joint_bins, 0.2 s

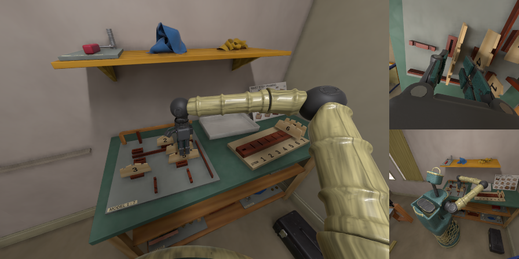R joints 107 24 80 110 -76 -82 -24, 624 69 1014, 0 0 -100, 95 30 0, 36. Torso joints 620. Base. Head 1 36. Camera 138 1 1485, 81 2 -58, 2 -100 0

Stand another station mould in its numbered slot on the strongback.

127 128 127 128 127 129 128 82 128 128 128 128 128 128
